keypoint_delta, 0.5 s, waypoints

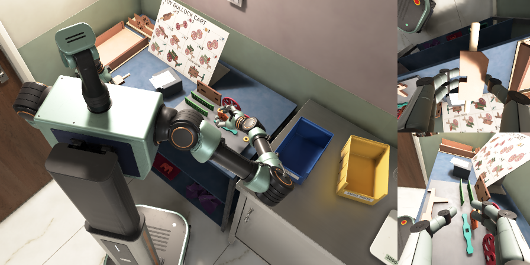R 102 1195 898, -49 53 70, 67 -28 68, 26, tips 0 -21 145, 12 22 146, -12 22 146. L -396 1209 1081, 23 94 23, -49 -9 87, 42, tips 0 45 146, 12 -14 146, -12 -14 146. Base. Camera 1367, 0 83 56, 100 0 0

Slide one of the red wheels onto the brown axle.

R662499530510555420513579434t500498501i500501500m500501500 L537499515513514451531483511t500476496i500516493m500516493 B500500500
